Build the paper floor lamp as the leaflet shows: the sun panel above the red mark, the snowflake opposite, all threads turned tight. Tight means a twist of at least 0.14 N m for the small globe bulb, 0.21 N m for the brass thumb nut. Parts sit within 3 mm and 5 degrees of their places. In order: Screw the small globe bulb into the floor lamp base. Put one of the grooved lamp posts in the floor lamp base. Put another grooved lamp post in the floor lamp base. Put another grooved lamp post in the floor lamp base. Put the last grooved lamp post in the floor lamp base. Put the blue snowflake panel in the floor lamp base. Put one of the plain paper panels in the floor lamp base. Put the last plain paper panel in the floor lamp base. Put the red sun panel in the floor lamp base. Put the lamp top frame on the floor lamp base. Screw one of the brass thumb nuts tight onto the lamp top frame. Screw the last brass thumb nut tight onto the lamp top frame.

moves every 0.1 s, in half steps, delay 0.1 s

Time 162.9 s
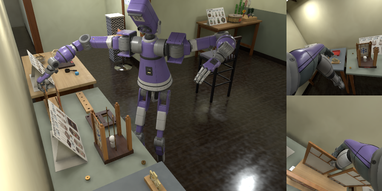C530 R311712641500600500412500452001t515538624i524555626m506555625r490540561e389637692 L579649555458591498553526581096t515512623i521394624m504394625r487393622e631620645

R500480500
R500468500r500501497
R502460499
R500456500
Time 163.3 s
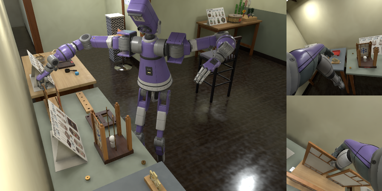C530 R311707641500600500412500452001t515538624i524555626m507554625r490541559e390636694 L579649555458591498553526581096t515512623i521394624m504394625r487393622e631620645

R500458500r500501498
R500472500
hold
R500500500r500501499
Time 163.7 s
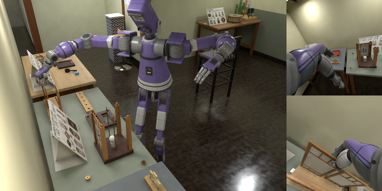C530 R311699641500600500412500452001t515538624i524555626m507554626r490542556e391636697 L579649555458591498553526581096t515512623i521394624m504394625r487393622e631620645

hold
hold
hold
R511478490502494499500
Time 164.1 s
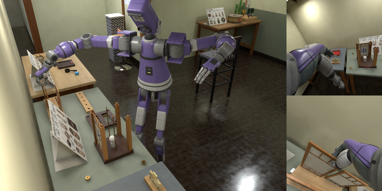C530 R311699641500600500412500452001t515538624i524555626m507554626r490543556e391636696 L579649555458591498553526581096t515512623i521394624m504394625r487393622e631620645

R524454481502488499500
R535430471501484502500
R541416466501482502500
R545412464501480502500
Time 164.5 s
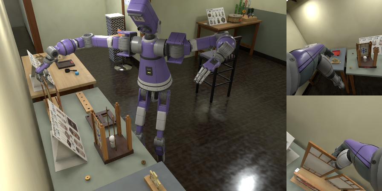C530 R316688636499600501417499444001t515538624i524555626m507554626r490543556e392636699 L579649555458591498553526581096t515512623i521394624m504394625r487393622e631620645

R548410463501476502500
R548406463503476501500
R548406463503478501500
R547408461502478499500
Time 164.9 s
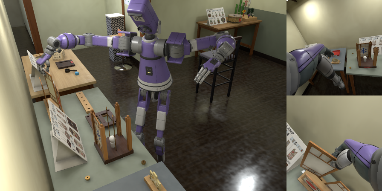C530 R328666627496600502429499430001t515538624i524555626m507554626r490543556e392634700 L579649555458591498553526581096t515512623i521394624m504394625r487393622e631620645

R546410462502478499500
R549410460501476502500t502511497i498494498
R553414458501476502500
R559420453501476502500
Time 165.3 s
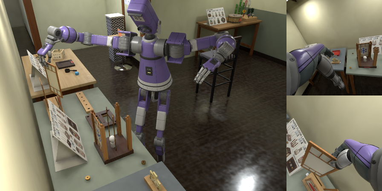C530 R337649620495600502440498420001t515538625i524555626m507554626r490543556e391632696 L579649555458591498553526581096t515512623i521394624m504394625r487393622e631620645

R563430451501476502500
R571434445501474502500e491472464
R573446444501476502500e494470465
R579456438501476502500e495470462
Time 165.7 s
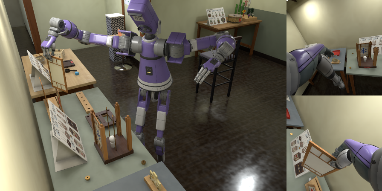C530 R351634609493600501456498410001t516538625i524555626m507554626r490543556e389627689 L579649555458591498553526581096t515512623i521394624m504394625r487393622e631620645

R581470438501476502500e495474462
R584478436501476502500
R586486435499476503500
R583494434499478503500
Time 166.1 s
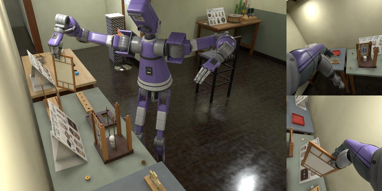C530 R371627593490600500475498403001t516538625i524555626m507554626r490543556e388620678 L579649555458591498553526581096t515512623i521394624m504394625r487393622e631620645

R587498432499478503500
R587500432498478501500e504476453
R585500433500478500500
R588498434499476503500
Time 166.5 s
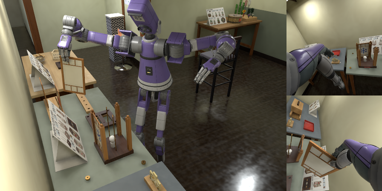C530 R389627579489599499491498400001t516538625i524555626m507554626r490543556e389615668 L579649555458591498553526581096t515512623i521394624m504394625r487393622e631620645

R588500434499476503500
R584502436499478503500
R585500433498478501500e518480437
R587500432498478501500e523476435
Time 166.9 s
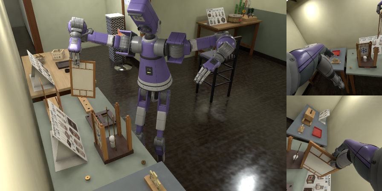C530 R408627564487599496508497400001t516538625i524555626m507554626r490543556e392611654 L579649555458591498553526581096t515512623i521394624m504394625r487393622e631620645

R588500434499478503500e527480433
R586504435499478503500e531484431
R584504436498478501500e535484431
R584502436496478502500
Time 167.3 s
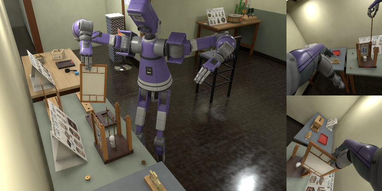C530 R426628549486599494525497403001t516538625i524555626m507554626r490543556e398607639 L579649555458591498553526581096t515512623i521394624m504394625r487393622e631620645

R586504435496478502500
R587504432496478502500
R587506432499478503500
R579508438499480503500
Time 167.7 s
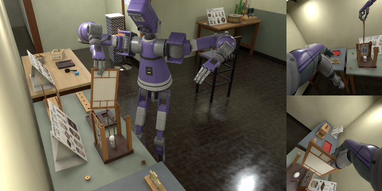C530 R443629536486599491538497408001t516538625i524555626m507554626r490543556e406606627 L579649555458591498553526581096t515512623i521394624m504394625r487393622e631620645

R572512446496482502500e552500447
R552526461496486502500e534506465
R528532479
R510524493
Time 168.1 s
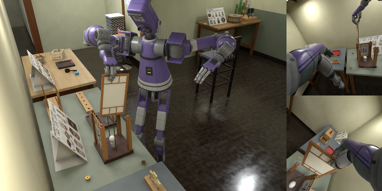C530 R456634526485598488549497413001t516538625i524555626m507554626r490543556e417608615 L579649555458591499553526581096t515512623i521394624m504394625r487393622e631620645

R502506499499498498500
hold
hold
hold
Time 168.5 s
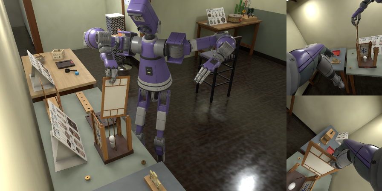C530 R457635526486598488550496413001t516538625i524555626m507554626r490543556e417608614 L579649555458591498553526581096t515512623i521394624m504394625r487393622e631620645

R499508503501496502500
R498518505501492502500
R499526503
R501528502
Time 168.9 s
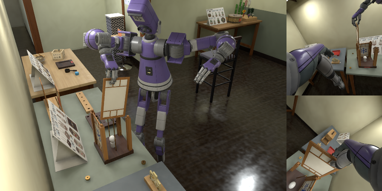C530 R457637526486598488553497415001t516538625i524555626m507554626r490543556e416609615 L579649555458591498553526581096t515512623i521394624m504394625r487393622e631620645

R504526503
R507518505t500511496
R510510502
R510504497
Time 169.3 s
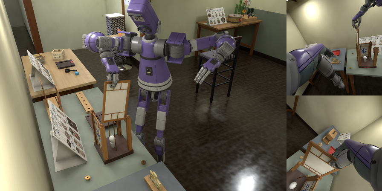C530 R458642527486598487553497415001t515538625i524555626m507554626r490543556e415612615 L579649555458591498553526581096t515512623i521394624m504394625r487393622e631620645

R508500494
R505500493
R502502495503500496500
R496506497505500493500
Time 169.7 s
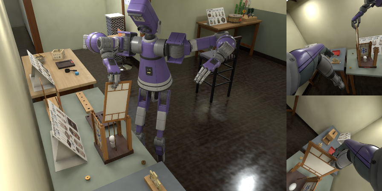C530 R459642526487598488553497415001t515538625i524555626m507554626r490543556e416612614 L579649555458591498553526581096t515512623i521394624m504394625r487393622e631620645

R488506499506500490500
R487506502506500490500
R492504502504500494500
hold
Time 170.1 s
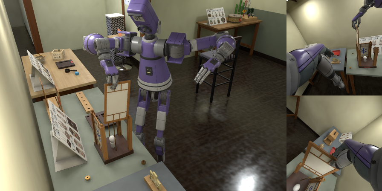C530 R457643526493599492553497415001t515538625i524555626m507554626r490543556e416614613 L579649555458591498553526581096t515512623i521394624m504394625r487393622e631620645

hold
hold
hold
R496506497501500497500
R493512495502500495500
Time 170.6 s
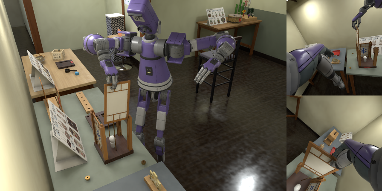C530 R457644526493599492553497415001t515538625i524555626m507554626r490543556e415615613 L579649555458591498553526581096t515512623i521394624m504394625r487393622e631620645

R493518495503498496500
R495518494503496496500
R491514491503498496500
R486508489502500495500
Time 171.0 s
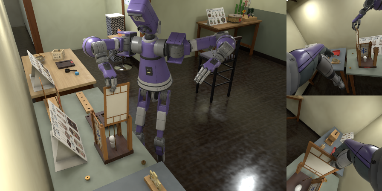C530 R456648524497600495554497416001t515538625i524555626m507554626r490543556e415618612 L579649555458591498553526581096t515512623i521394624m504394625r487393622e631620645

R484506490502500495500
R482506491503500496500e505500497
R482504491503500496500
R486502494503502496500
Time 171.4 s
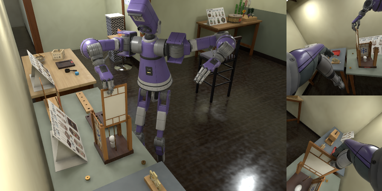C530 R452648522500600496554497416001t515538625i524555626m507554626r490543556e416618612 L579649555458591498553526581096t515512623i521394624m504394625r487393622e631620646

R489506496
R493500499499504498500
R494500501499504498500
R495502503500504500500
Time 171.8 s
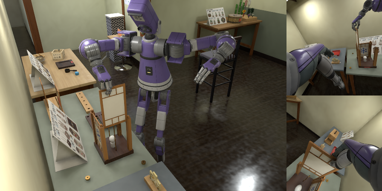C530 R450649522502600497552496415001t515538625i524555626m507554626r490543556e416619612 L579649555458591498553526581096t515512623i521394624m504394625r487393622e631620645

R496502502502504499500
R496502500
R496500500500504500500
R496502500
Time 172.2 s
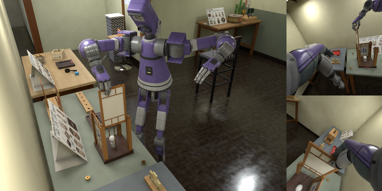C530 R449650522502600497549497413001t515538625i524555626m507554626r490543556e415619612 L579649555458591498553526581096t515512623i521394624m504394625r487393622e631620645

R499504498500498500500
R503506496502494499500
R505504497
R504502498500498500500
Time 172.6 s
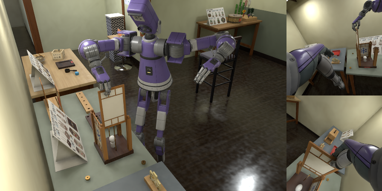C530 R449650522502600498551497414001t515538625i524555626m507554626r490543556e416620612 L579649555458591498553526581096t515512623i521394624m504394625r487393622e631620645

hold
hold
hold
R500516500
R501536502
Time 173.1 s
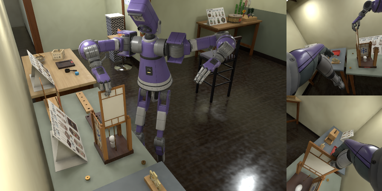C530 R450652522502600498552497414001t515538625i524555626m507554626r490543556e416621612 L579649555458591498553526581096t515512623i521394624m504394625r487393622e631620645

R501552502
R503558501
R500568500e487528506
R501578502e487532506
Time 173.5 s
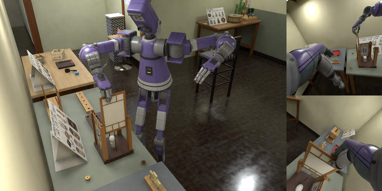C530 R450664522502600498552497414001t515538625i524555626m507554626r490543556e413627613 L579649555458591498553526581096t515512623i521394624m504394625r487393622e631620645

R501582502e491538504
R500582500e496540504
R500586500e499542503
R500584500e501542502
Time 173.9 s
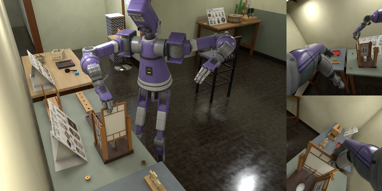C530 R450682522502600498552497414001t515538625i524555626m507554626r490543556e412635613 L579649555458591498553526581096t515512623i521394624m504394625r487393622e631620645

R500586500e503542501
R500584500
R500572500t502511497i499495498m499494497
R500564500
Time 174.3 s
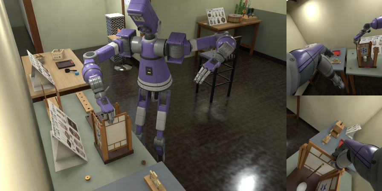C530 R450698522502600498552497414001t515538625i524555626m507554626r490543556e413642613 L579649555458591498553526581096t515512623i521394624m504394625r487393622e631620645

R502548499498500501500
R502530499
R498514501
hold
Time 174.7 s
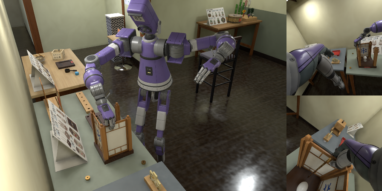C530 R450707522502600497552496414001t515538625i524555626m506554625r490543556e415648613 L579649555458591498553526581096t515512623i521394624m504394625r487393622e631620645

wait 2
Rt500506498i499497499m500497498
R500500500500502500500t500499500i500500501m500499500
Ri500501500m500501500
R499500498500500500500t500498500i500502500m500502500
